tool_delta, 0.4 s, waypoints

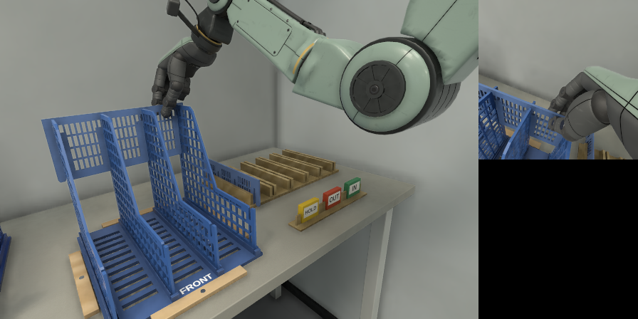R -171 77 612, -32 93 -17, -60 -6 80, 0, tips 21 46 148, 32 63 150, 7 63 149, -13 52 68. Camera 325, -1 31 95, 100 5 0

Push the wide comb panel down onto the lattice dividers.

R494499515500499500501t503532485i495484492m499484491r500500500
